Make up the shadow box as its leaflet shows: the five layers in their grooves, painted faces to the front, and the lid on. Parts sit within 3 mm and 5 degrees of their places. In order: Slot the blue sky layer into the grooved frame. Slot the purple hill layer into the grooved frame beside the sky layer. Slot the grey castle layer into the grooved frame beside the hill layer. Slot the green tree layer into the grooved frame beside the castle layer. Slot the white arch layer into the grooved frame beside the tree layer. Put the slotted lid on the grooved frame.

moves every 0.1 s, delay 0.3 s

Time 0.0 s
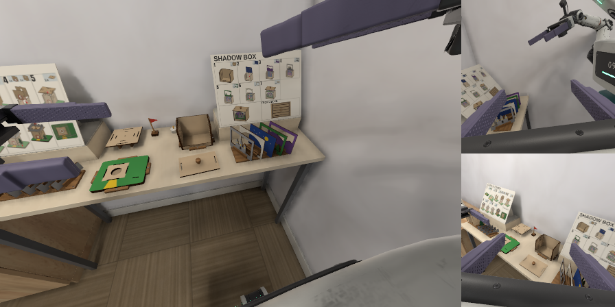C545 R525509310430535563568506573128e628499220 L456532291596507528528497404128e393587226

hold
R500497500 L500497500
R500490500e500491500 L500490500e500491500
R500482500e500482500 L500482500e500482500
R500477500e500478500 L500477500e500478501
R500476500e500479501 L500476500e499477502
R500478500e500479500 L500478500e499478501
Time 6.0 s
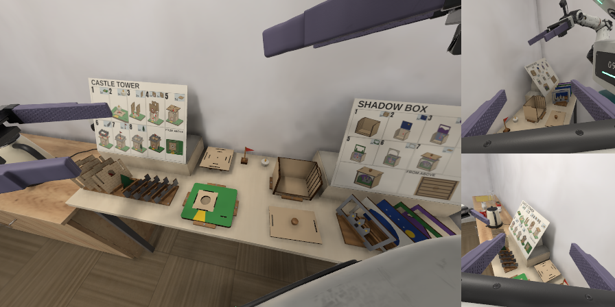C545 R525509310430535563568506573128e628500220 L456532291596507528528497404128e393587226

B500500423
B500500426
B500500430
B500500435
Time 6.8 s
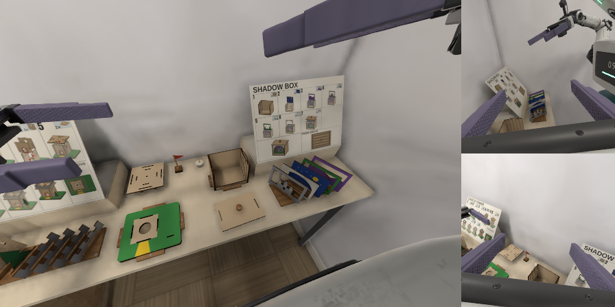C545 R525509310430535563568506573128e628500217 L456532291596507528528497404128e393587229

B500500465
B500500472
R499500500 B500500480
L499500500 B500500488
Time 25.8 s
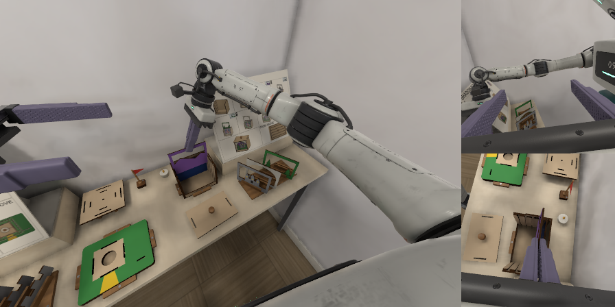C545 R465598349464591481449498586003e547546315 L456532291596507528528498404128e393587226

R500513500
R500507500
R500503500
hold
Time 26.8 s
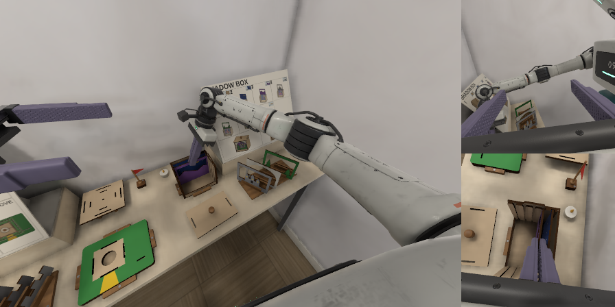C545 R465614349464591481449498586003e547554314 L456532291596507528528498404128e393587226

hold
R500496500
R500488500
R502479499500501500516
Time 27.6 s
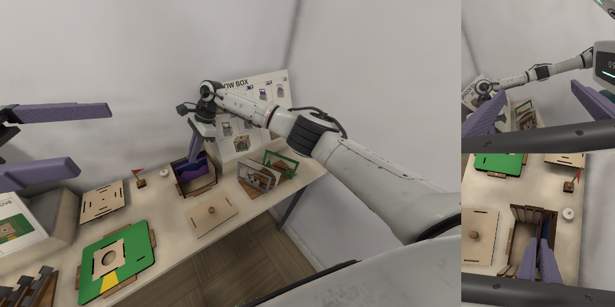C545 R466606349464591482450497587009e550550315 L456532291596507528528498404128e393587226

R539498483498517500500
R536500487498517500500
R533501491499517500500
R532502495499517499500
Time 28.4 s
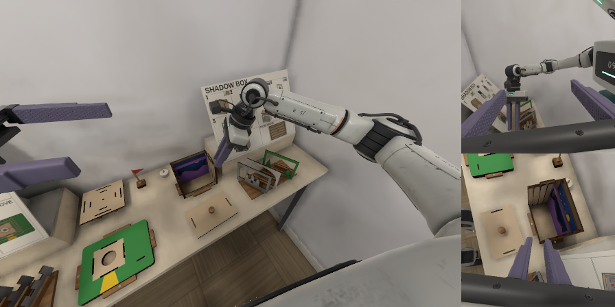C545 R495601339460592500496498600023e590553311 L456532291596507528528497404128e393587226

R529501500499516499500
R529501500499517499500
R530502499499517500500
R529504499499516500500
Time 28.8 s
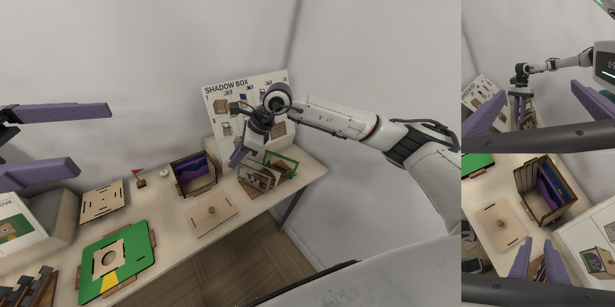C545 R506602339461592508519499598023e600553307 L456532291596507528528498404128e393587226

R527505499499514499500
R523506500500511499500
R517506500500508500500
R510505500500504500500
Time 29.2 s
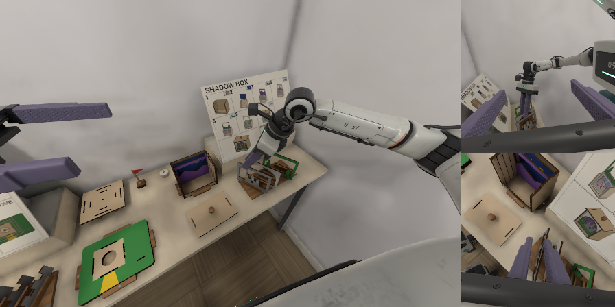C545 R519603339464592517543500590023e611552300 L456532291596507528528498404128e393587226

R504502500
hold
hold
R500508500499501500500
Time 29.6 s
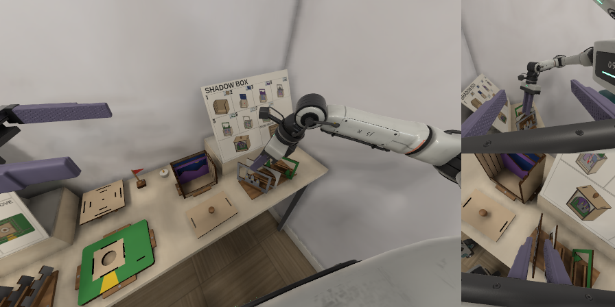C545 R525605339466592521552500586023e616551295 L456532291596507528528498404128e393587226

R500517500
R500519500
R500516500
R500509500
hold
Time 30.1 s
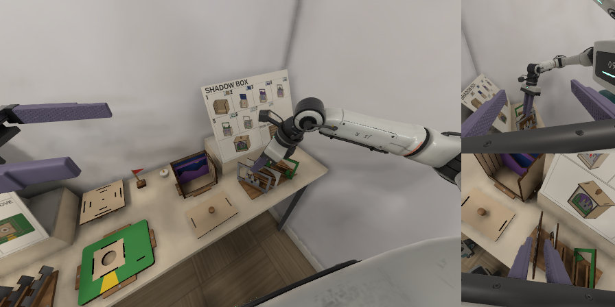C545 R526609339467592520552501585023e616552294 L456532291596507528528498404128e393587226

hold
R500500500500500500476
hold
hold
hold
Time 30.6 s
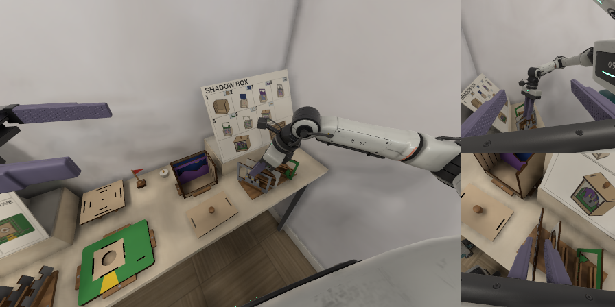C545 R526613339467592520552501585023e616553294 L456532291596507528528498404128e393587226

R500499499
R500492499
R500481500500500500500
R499469500e499487504
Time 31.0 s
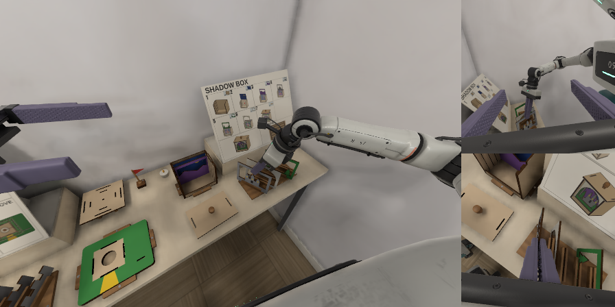C545 R526613339467592520552500585003e616553294 L456532291596507528528497404128e393587226

R498461500500499499500
R492455501500495499500
R483455501500491500500
R475463502500486500500
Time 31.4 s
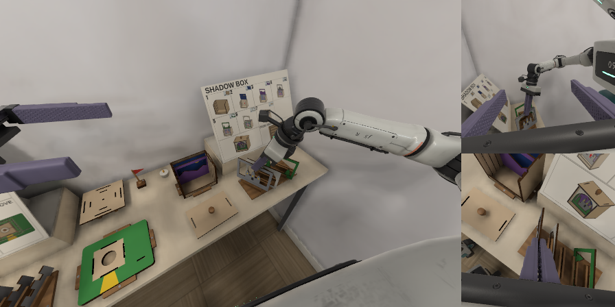C545 R525605339466592520552500585003e616550295 L456532291596507528528497404128e393587226

R470473503500483500500
R468482503500482500500
R467489503500482501500
R468494503500483501500
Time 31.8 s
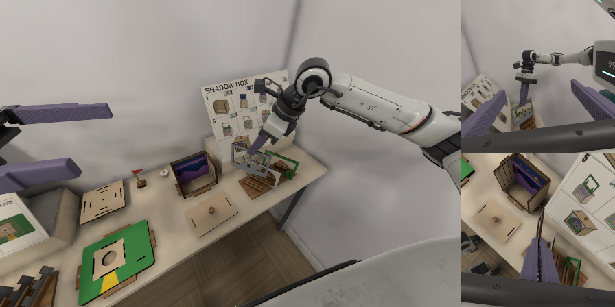C545 R517585340464592514537500593003e606545304 L456533291596507528528498404128e393587226

R469496502500483500500
R469496502501482500500
R468496503501482500500
R469497503500483500500
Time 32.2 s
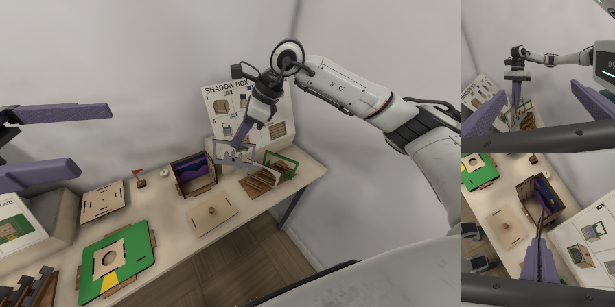C545 R503581341462592503511501599003e592545312 L456533291596507528528498404128e393587226

R469497503500483501500
R468496503501482501500
R467497504501482500500
R465498506501483500500
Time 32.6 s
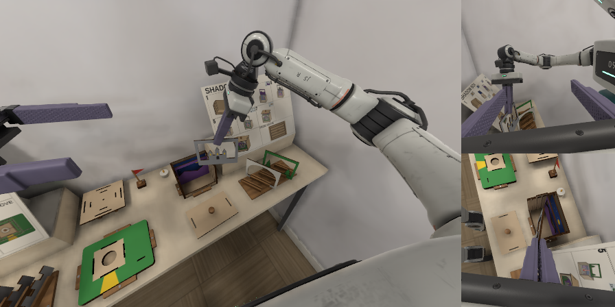C545 R489579342462592493483501599003e576543316 L456533291596507528528498404128e393587226

R465501507501485500500
R472505506501489501500
R482509504501494501500
R492510503501497500500
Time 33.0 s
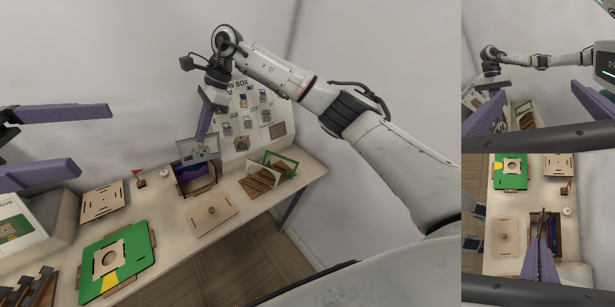C545 R476578343465592484460501592003e561540318 L456533291596507528528498404128e393587226

R498510502
R500506500
R501502500
hold
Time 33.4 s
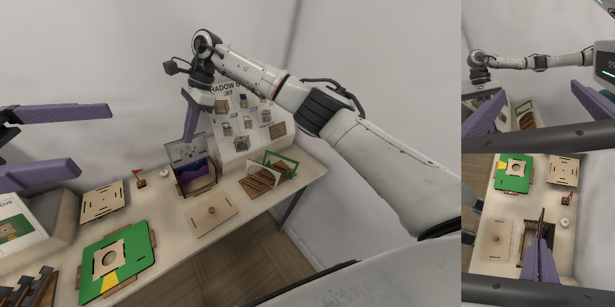C545 R467582345467592480449500586003e548539316 L456533291596507528528498404128e393587226

hold
R500500500501500502500
R500500501502500503500
R500503501502500502500
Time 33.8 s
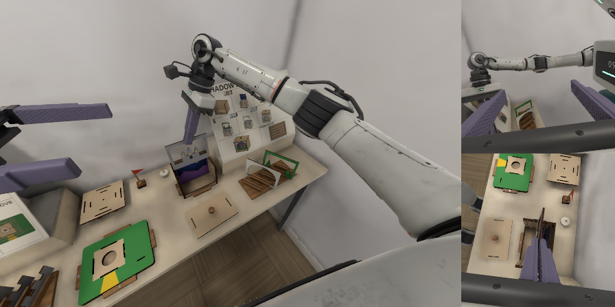C545 R467583345467592480449500586003e549540316 L456533291596507528528498404128e393587226

R500506501
R500509500
R500511500
R500514500
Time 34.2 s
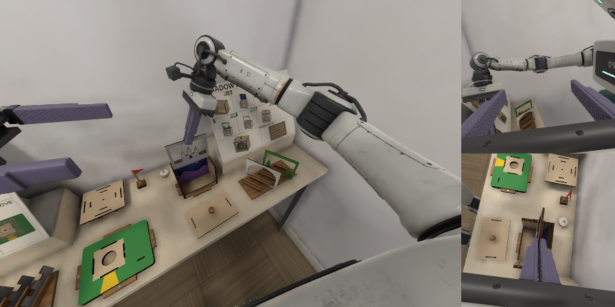C545 R467584346464592482449497586003e551541317 L456533291596507528528498404128e393587226

R500517500
R500526500
R500536500
R500540500
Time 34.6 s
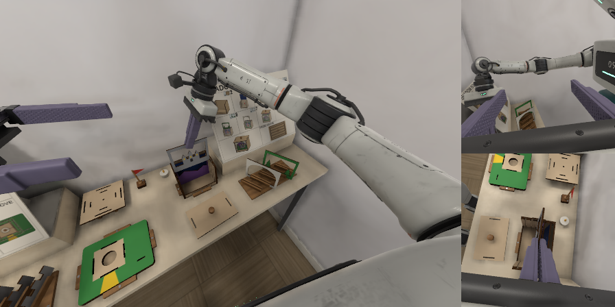C545 R467590345464592482449497586003e552545317 L456533291596507528528497404128e393587226

R500539500
R500532500
R500523500
R500513500
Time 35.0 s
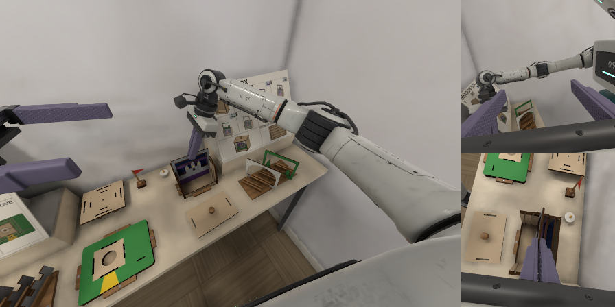C545 R467605345465592482449497586003e553553315 L456533291596507528528497404128e393587226

R500507500
hold
hold
hold
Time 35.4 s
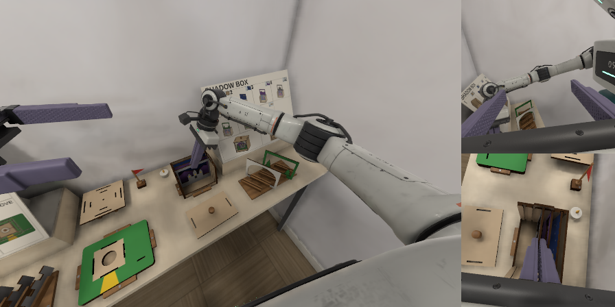C545 R467614345464592482449497586003e553556315 L456533291596507528528498404128e393587226

R500501500500500500510
R500501500500500500506
hold
hold
R500495500
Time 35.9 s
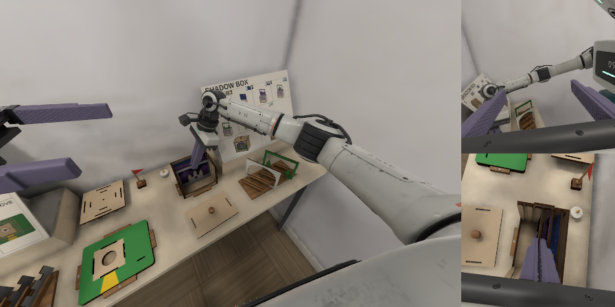C545 R467614346465592483449496586004e553556315 L456533291596507528528498404128e393587226

R500487500
R503478499500501500516
R507471498500503500500
R516474494499507500500
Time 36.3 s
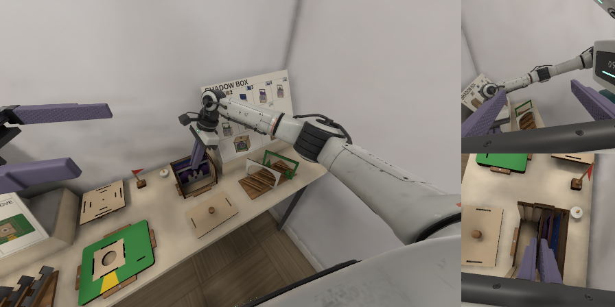C545 R467612345464592483449496586007e553555315 L456533291596507528528497404128e393587226

R528484489499512500500
R538493489499516500500
R543497493499517500500
R545500499499517500500
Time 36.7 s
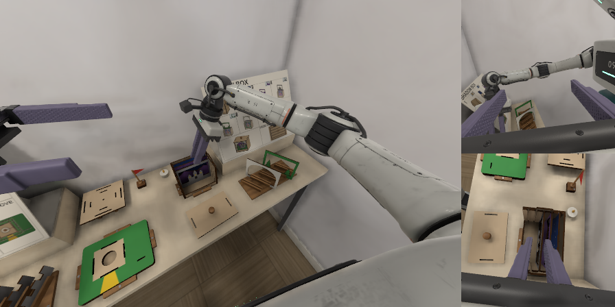C545 R475602343463592487459497591023e565552316 L456533291596507528528497404128e393587226

R548501505498517500500
R549502510498518500500
R550502512499517500500
R550502512499517500500
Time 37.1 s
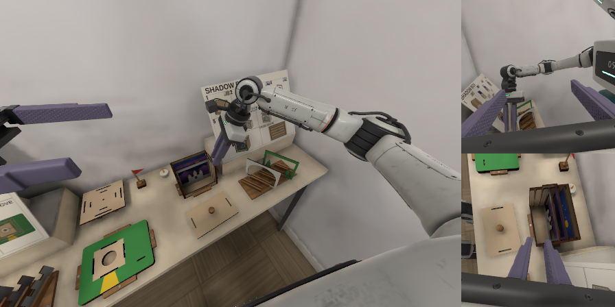C545 R492601342460592495481497598023e582553313 L456533291596507528528498404128e393587226

R550501512499517500500
R550502511499517500500
R550502512499517500500
R551502512499517500500
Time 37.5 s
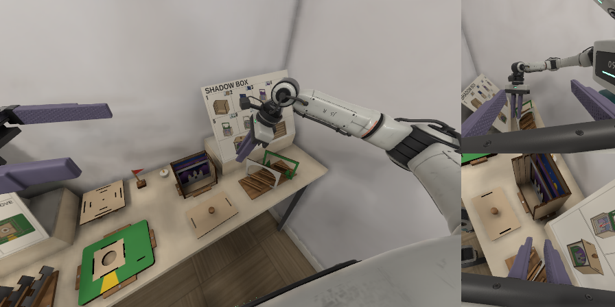C545 R517602348460591506511498599023e606552303 L456533291596507528528497404128e393587226

R550502511499517500500
R547504510499516499500
R542506510499513499500
R534506508499509500500
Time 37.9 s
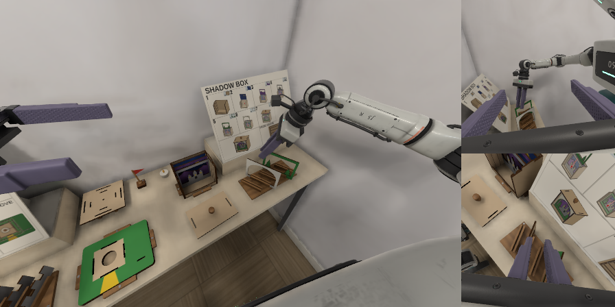C545 R539603353462591515537500593023e619549292 L456533291596507528528497404128e393587226

R524505505500506500500
R514504503500504500500
hold
hold
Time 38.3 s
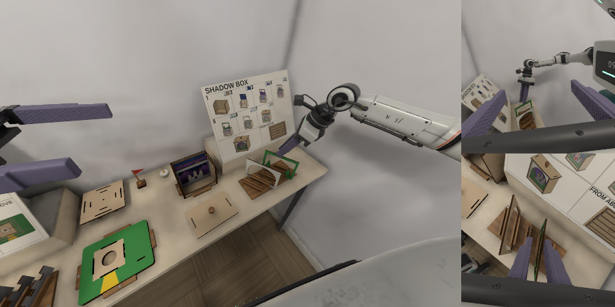C545 R553605356465592520550501587023e625547286 L456533291596507528528497404128e393587226

hold
R500508500500500499500
R500516500
R500519500
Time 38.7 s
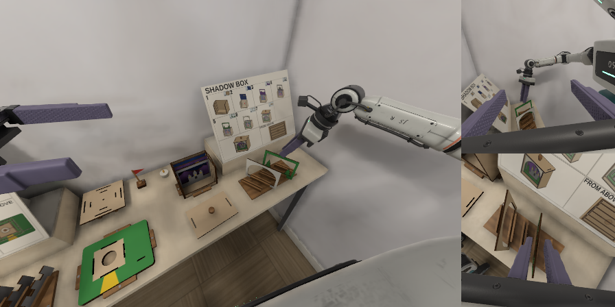C545 R555605357466592520552501585023e626547284 L456533291596507528528497404128e393587226

R500516501
R500509500
hold
hold
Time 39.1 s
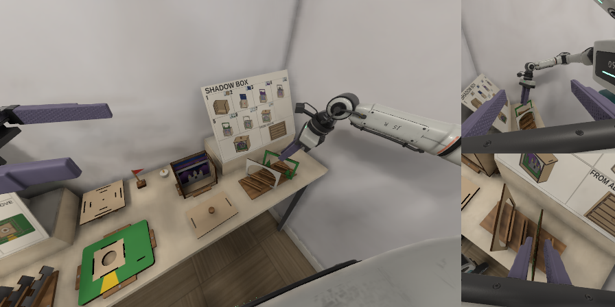C545 R555613357466592520552500585023e626548285 L456533291596507528528498404128e393587226

R500500500500500500476
hold
hold
hold
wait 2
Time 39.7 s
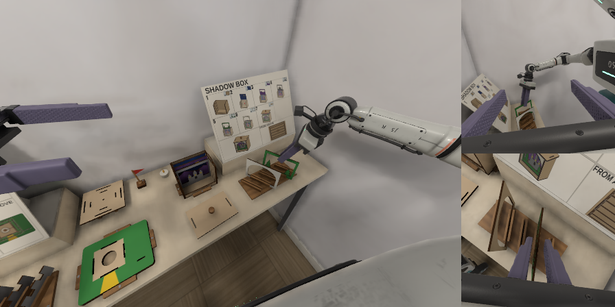C545 R555613357466592520552500585023e626549285 L456533291596507528528498404128e393587226

R500499500
R500491500
R500481500
R499468499
R497459499
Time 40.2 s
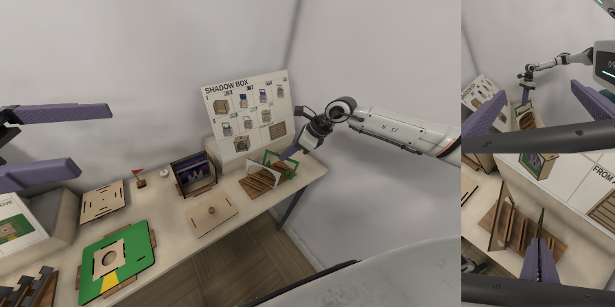C545 R555613357466592520552500585003e626549285 L456533291596507528528497404128e393587226

R490454499500497500500
R480454497500492500500e489492516
R468462495500488500500
R457473493500485500500
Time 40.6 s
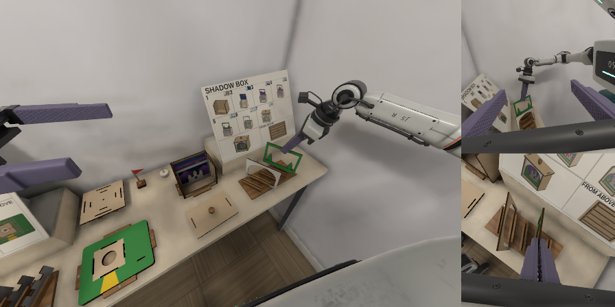C545 R554598356466592521552500586003e625545286 L456533291596507528528498404128e393587226

R451485492500483500500
R449492493500482500500
R448496492500481500500
R448496492500481501500
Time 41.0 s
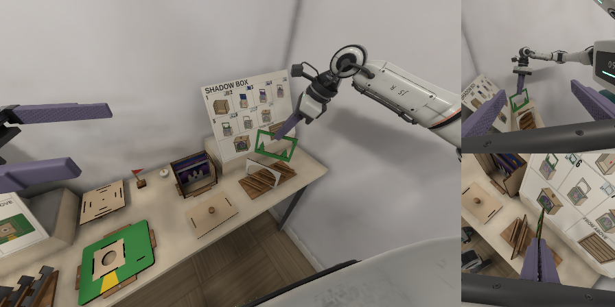C545 R539583354463592514534500594003e614544298 L456532291596507528528497404128e393587226

R449496492500482501500
R450497492500482500500
R450497492501482500500
R449496492501482501500
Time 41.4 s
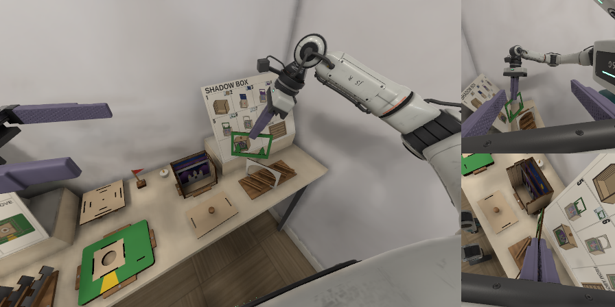C545 R519581351461592503509500600003e602545307 L456532291596507528528497404128e393587226

R450496492501482501500
R451497491500482500500
R452498490500483500500
R455500490501484501500
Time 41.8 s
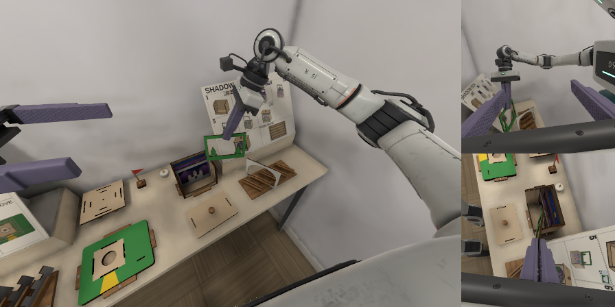C545 R494579346461592491477500597003e577543316 L456532291596507528528498404128e393587226

R467505492501488501500
R479509495501493500500
R490511498500497501500
R498510500
